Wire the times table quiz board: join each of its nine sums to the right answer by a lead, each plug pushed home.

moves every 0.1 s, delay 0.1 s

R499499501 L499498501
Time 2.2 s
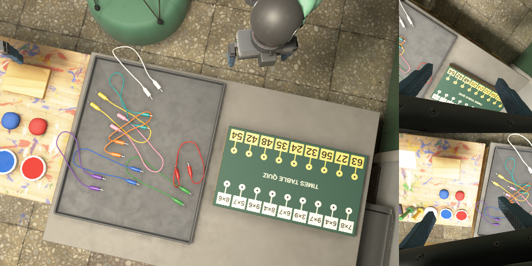C583 R379706315500600500599500512110e267668370 L530705318500600500599500513110e596670424

B501502499
B505506498
L500499501 B510512497
B515518495
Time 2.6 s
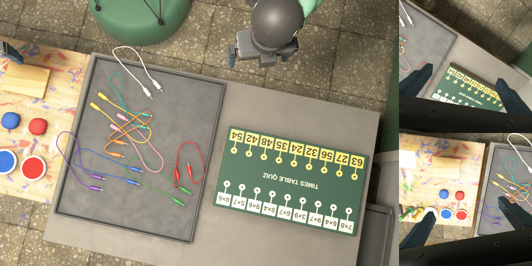C583 R380705314500600500599500512110e267668370 L530705317500600500599500512110e597670423

B519523493
B524529491
B527533490
B530537488
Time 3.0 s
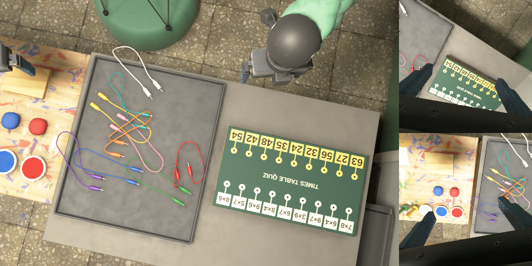C583 R388706307500600500599500510110e276668366 L538706306500600500600500510110e606670413

B533540487
B534541488
B535543488
B535543487
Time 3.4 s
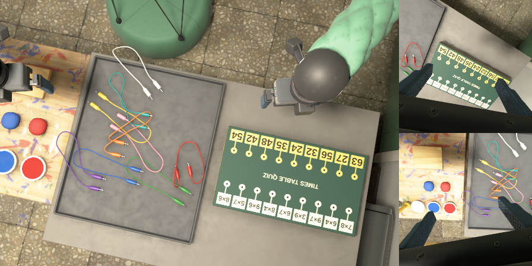C583 R399706297500600500600500507110e289668360 L550705291500600500600500507110e620670395

B534542487
B532540488
B530536489
B527532490
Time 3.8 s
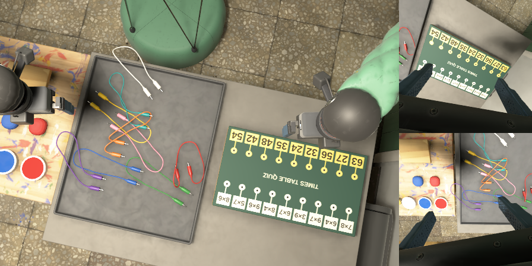C583 R411706286500600500600500503110e302668353 L561706274500600500600500503110e636670376

B522528492
B518523493
B514517495
B509511497
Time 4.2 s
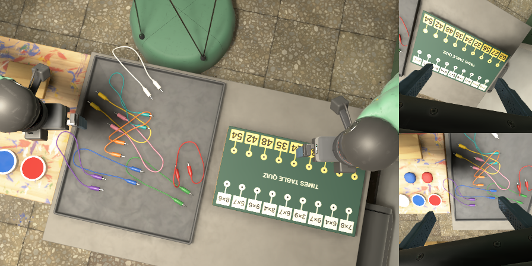C583 R418706279500600500600500501110e312668348 L568706264500600500600500500110e646670362

hold
hold
hold
R499499500500502500460 L500499501500499500460
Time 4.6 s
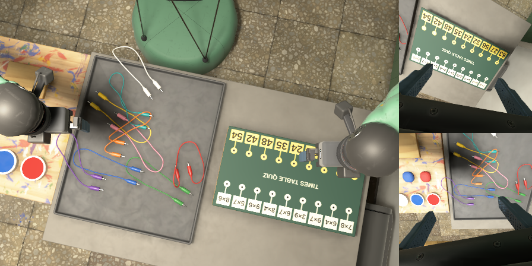C583 R419706278500600500600500500110e314668347 L569705262500600500600500500110e648670359

R499500497499505500460 L501501500499498500460
R497500493498513500460 L500500500498496500460
R494499489498522500460 L499499501497494500460
R491498486497529500460 L498498502496491500460
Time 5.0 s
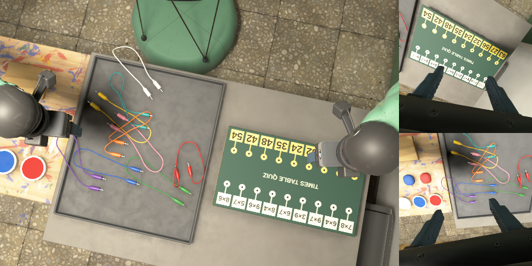C583 R418706275500600499599500487069e314668346 L569706262500600499600500504063e648670360

R489499484496533501464e504497496 L498498502496490499471
R488499482496534502500e507494494 L498498501496489499500
R488499480497536502500e509493492 L498499501495489499500
R489499480497536503500 L498499501495489499500
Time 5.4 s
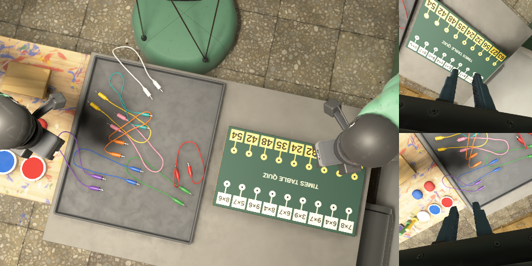C583 R414706268496600495582500443026e315666346 L568706262502600493598500519026e649670361

R489499480497536503500 L497499501495489499500
R488499480497535503500 L495499501495489499500
R487499480497535504500 L490499503496489499500
R487499480498536504500e516493485 L477498505496489498500e489493485
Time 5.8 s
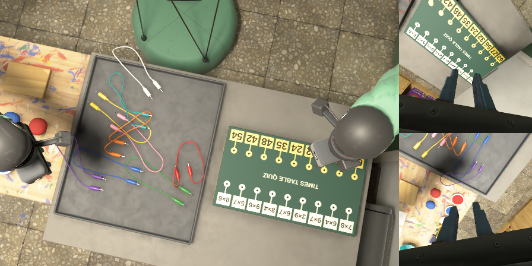C583 R409706259489599495544500410026e318664344 L567706262505599486594500534026e650670362

R486499480499536504500e517493485 L462499507496489498500e482489477
R485499479499535504500e518495484 L448499508496489498500e475487469
R485500479500535504500e518497483 L441499509496489498500e469487464
R485499480500535504500 L437498510496490498500e464484462
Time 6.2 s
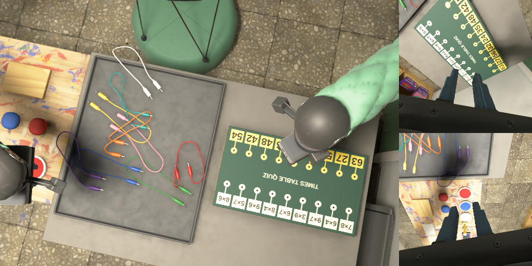C583 R404706250482598501493500400026e323661339 L550706264510598482587500549026e644666355

R485499482501535504500 L437499511496490498500
R485499484501535504500e518499484 L436499510496489497500
R486499486502535504500e520488487 L436499507496489497500
R485499488502535503500e519486489 L435499503496489497500
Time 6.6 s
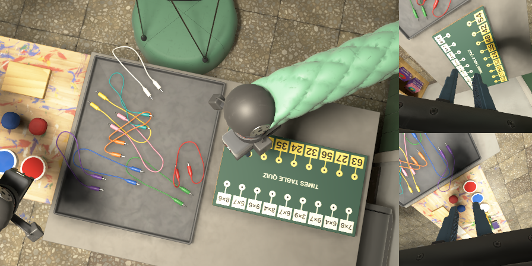C583 R398707242481597513445500417026e329659335 L524707267518596479578499562026e629658340

R486497490502535503500e516494489 L435499499496489498500
R485498493503535502500e512502489 L435499495497490498500
R486499496503534502500e509506490 L435499491497490497500
R487499498503535502500e506507492 L433499487497489496500
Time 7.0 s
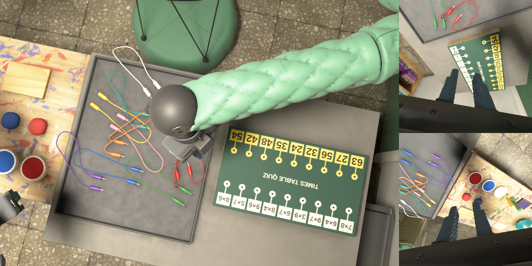C583 R392707237488596526411501455026e333655333 L496707265525594478568500574026e605651324

R487499500504535501500 L432500483496489497500
R487498500504536500500 L431501478496489497500
R488499501504535500500 L432505475497490497500
R488498502504535500500 L431515474497490496500
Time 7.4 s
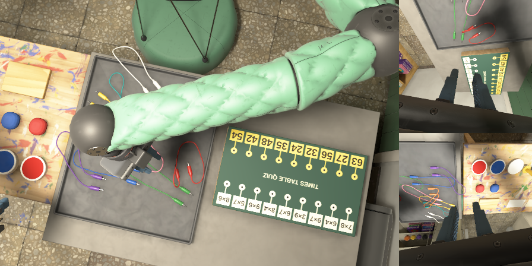C583 R386707236502594534400501504026e331656333 L467708257534592478555500584026e573648311

R488498502504535499500e494507503 L432528474497489496500e409521482
R488498503504535499500e491506506 L435542474497489496500e408531486
R488498504503535498500e488507508 L442550476497490497500
R489498504503536498500 L457556482497490497500
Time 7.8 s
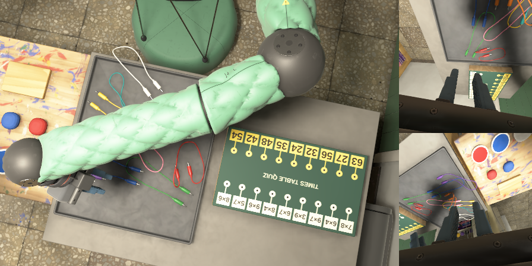C583 R380707237521592534415500552026e326658338 L439721245543589482540499591026e537653303

R489499504503536497500 L474555489497490496500
R490504505502535497500 L490557494498490496500
R490511505502535497500 L499556497498492497500
R491525505502536496500 L503556499498494498500
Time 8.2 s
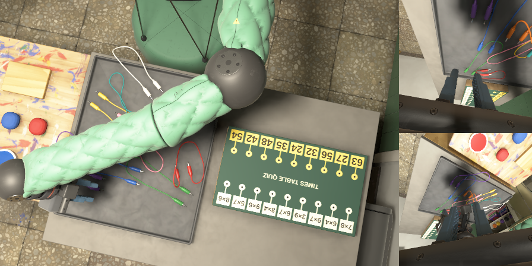C583 R375709238539589522451500587026e316660347 L429745240550585487526499596026e516669301

R492539504501536496500 L502552500499496499500
R494550505500535496500 L501543500
R497554505500534496500 L501533501
R499554505500528496500 L501516501
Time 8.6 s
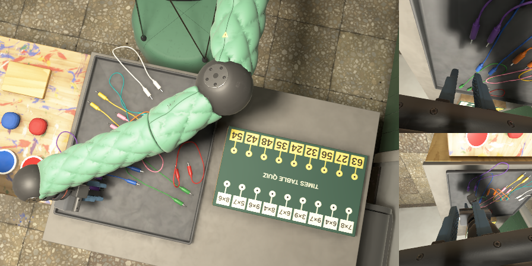C583 R371727239550587500500500600026e304669359 L429766240552584488522500598026e511682300

R501555504499522497500 L502506502
R502549503499514499500 L502500501
R502540502499506500500
R501527501500502500500
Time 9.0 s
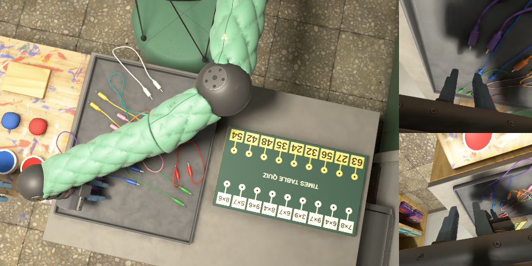C583 R371748240551585485528500596026e299677366 L429769240552585488522500598026e511685299

R500513501e505505490
R501503501
hold
hold
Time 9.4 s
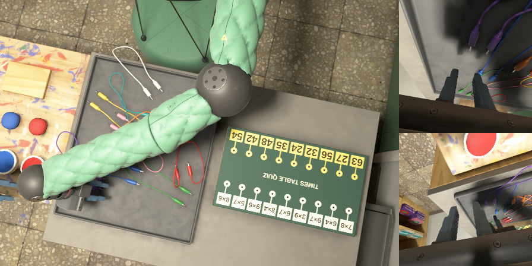C583 R371754240551585485529500596026e299679365 L429769240552585488522500598026e511685299

hold
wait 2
R502497502
R502496502 L502497502
hold
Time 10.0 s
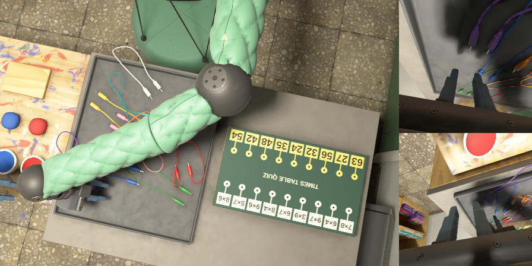C583 R372754240551585485529500596026e299679365 L429769240552585488522500598026e511685299

hold
L501498501
hold
L500498502500500500490
L497499505500501500500
L492500511500502500500
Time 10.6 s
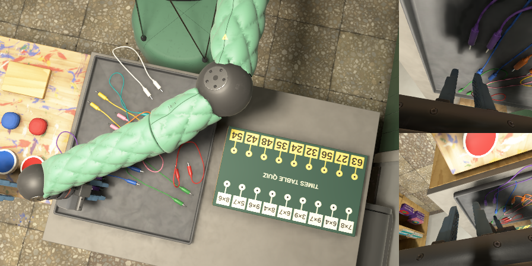C583 R372754240551585485529500596026e299679365 L429769241552585488522500598021e511685299

L485504520500503500500
L482510525500504500500
L484518521500504500500
L489522514
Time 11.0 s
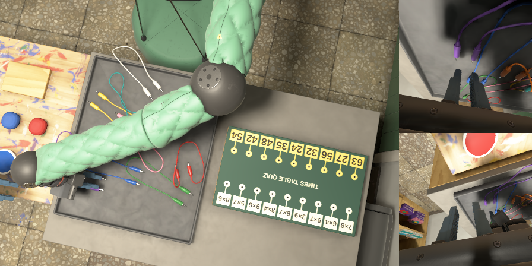C583 R371754240551585485529500596026e299679365 L422772248551585486527500596016e508685300

R502498501 L495523508
L500517503500500501500
L502510501
L502504501
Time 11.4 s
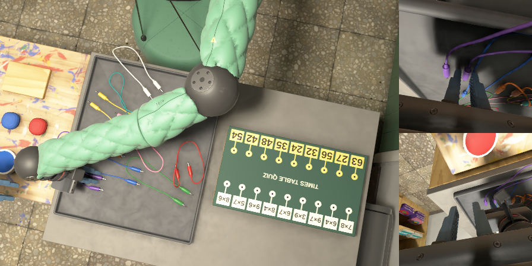C583 R372754240551585485529500596026e299679365 L420781251551585485528500596016e505691300

L501502501500500500484
hold
hold
hold
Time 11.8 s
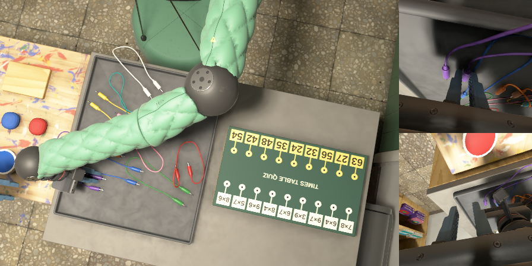C583 R372754241551585485529500596026e299679365 L420781251551585485528500596011e505691300

hold
hold
hold
hold
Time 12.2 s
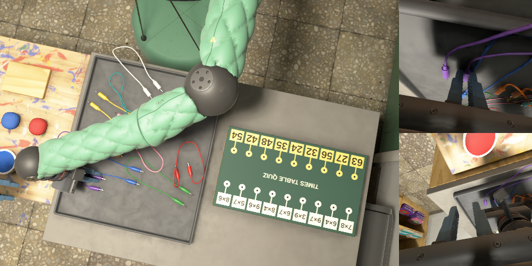C583 R372754241551585485529500596026e299679365 L420781251551585486528499596011e505691300

hold
hold
L501495501
L501487501
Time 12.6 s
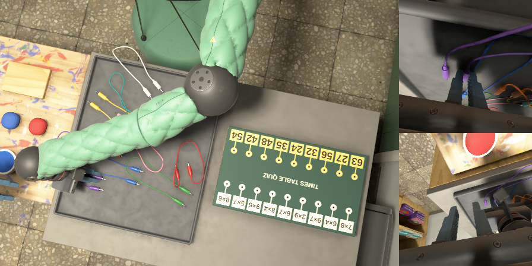C583 R372754240551585485529500596026e299679365 L420781251551585486528499596011e505691300

L502475501
L503465502501500503500
L505468502503498511500
L508478502505497519500
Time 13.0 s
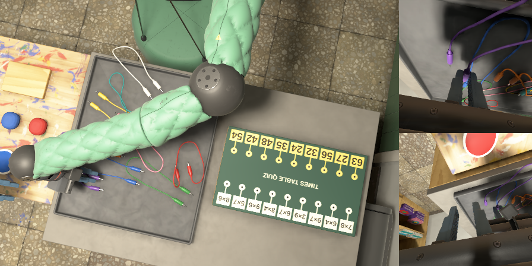C583 R372754240551585485529500596026e299679365 L420771251548586486528500596010e508686300

R506498501 L512489501507495526500
R513499501 L514494501509495531500
R529499501500499500500 L515496501509494535500
R545498502500498500500 L516495501508494536500
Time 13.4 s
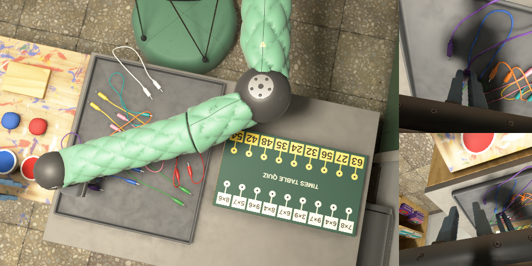C583 R375754241551585485528500596026e299679364 L425766251512599497522500598010e532688297

R558498503500498500500 L516496502507494536500
R564498504500498500500e523492467 L516496502507495536500
R565498504500498500500 L515497502506495535500
R563499503500498500500 L515497502504495532500
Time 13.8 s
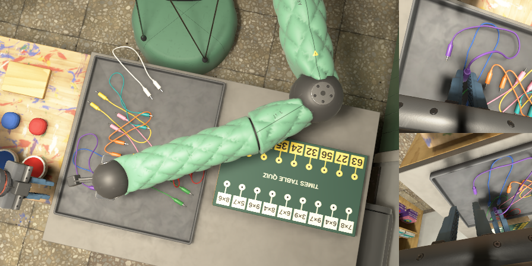C583 R399754242551585487526500597026e305676356 L431765252463593505514500599010e564704299

R549507502500498500500 L511498502503496524500e535542516
R534516502499498500500 L506499501502498515500
R517527502 L502499501501499507500
R507533502500499500500
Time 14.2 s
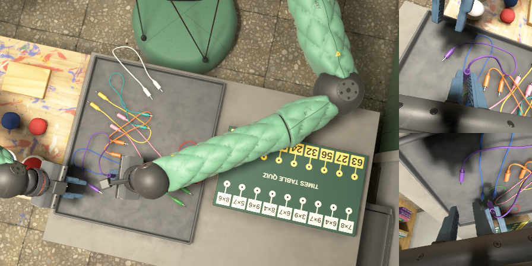C583 R418759242551585488523500597026e313673346 L435764252437577506509500600010e582720306

R502526501 L500498502500500501500
R502515501
R501504501
R501500502 L502498501
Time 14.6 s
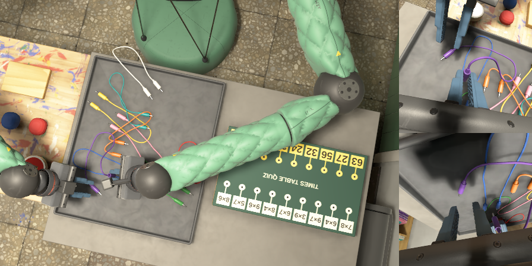C583 R419769242552585488522500598026e315678342 L435765252436577506509500600010e583721307

hold
hold
hold
hold
hold
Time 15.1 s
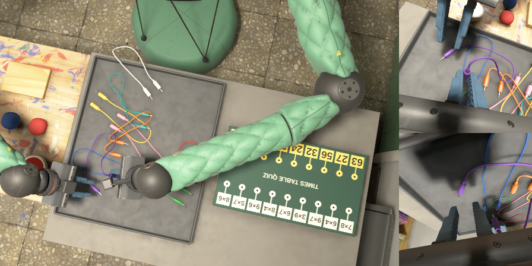C583 R419769242551585488522500597026e315678342 L435765252436577506509500600010e583721307

R500498501
hold
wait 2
R501498501500502500500
R501499501500506500500
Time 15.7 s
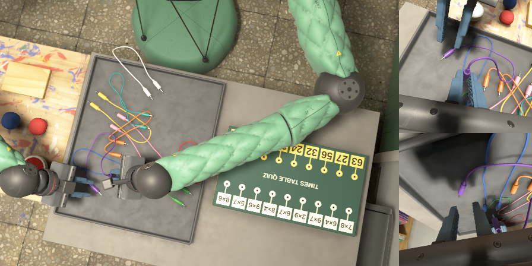C583 R418769242551585488522500597026e315678343 L435765252436577506509500600010e583721307

R502502501500513500500
R503506500500518500500e507490494
R503512499499517500500e510490491
R502519500499513500500
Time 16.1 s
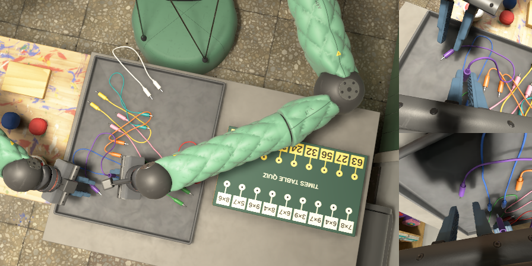C583 R419771242549585480538500593026e315675343 L435764252436577506509500600010e583721307

R501523501500508500500
R501521501
R500514501
R500506501500500500474
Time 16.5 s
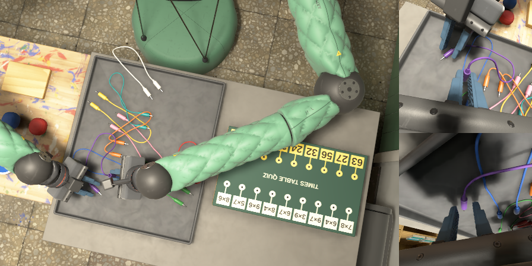C583 R419780242546585474549500587026e318674340 L435765252436577506509500600010e583721307

R501500501
hold
hold
hold
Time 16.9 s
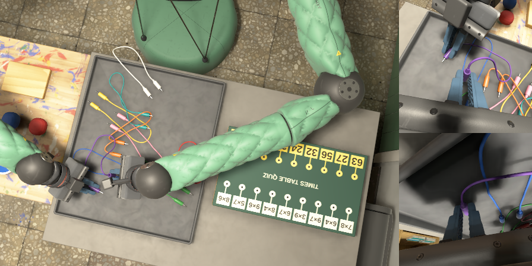C583 R419781242547585474549500587011e318675340 L435764252436577506509500600010e583721307

hold
hold
hold
hold
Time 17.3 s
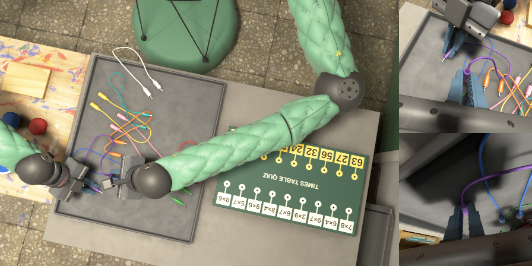C583 R419781242547585474549500587011e318675340 L435765252436577506509500600010e583721307

hold
hold
R501497502 L501495501
R501491501499500501500 L501489501
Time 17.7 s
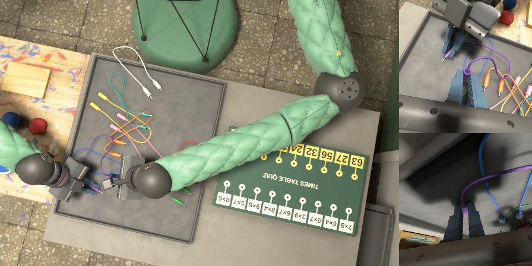C583 R419781242547585474549500587011e318675340 L435765252436577506509500600010e583721307

R498475499 L504474504
R494459496500499500500 L508460507
R488446491500496500500 L519447513499499500500
R485439484500492500500 L530443519500498501500
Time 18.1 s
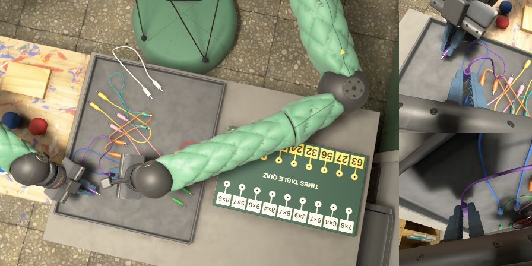C583 R417773241546585474549500587011e316672343 L436755253436577505509500600010e585717307

R493438478500483500500 L544448522500497502500
R506439474500474500500e520504476 L556458523501495502500e551485524
R528448475501468500500 L561475520501494502500e554491529
R546458477500466500500 L559488516501493503500
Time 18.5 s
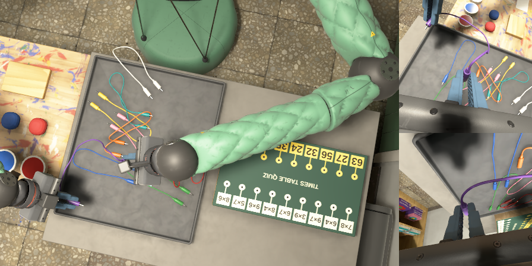C583 R415748232551585485528501596011e317670342 L453735262435576501503501600010e603707314

R559474481500465500500 L555496512501493503500
R563487484500465500500 L550498509500493503500
R565496486500465500500 L547499508500493502500
R566498487499465500500 L547499508500493502500
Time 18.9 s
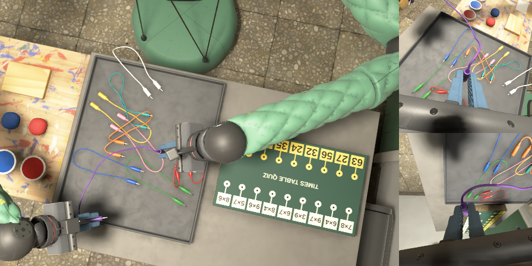C583 R436736224552585512478500597011e338672323 L476732267432573495493500600010e624707329

R565499488499466501500 L546499508500493502500e534501533
R562498489499467501500 L545499508500493503500
R561498489497468503500 L544498508499493503500
R559498489494469505500 L542498507499494502500
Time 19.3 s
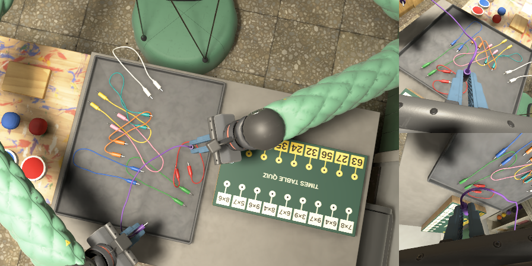C583 R464736218539585535433500574011e371677305 L495732270430570487482500598010e640707344

R562498491489467507500 L542498505500494502500
R565498493484466508500 L543498503500493502500
R567497495481465507500 L544499502499492502500
R568496497479464505500 L544499500499492502500e521499535
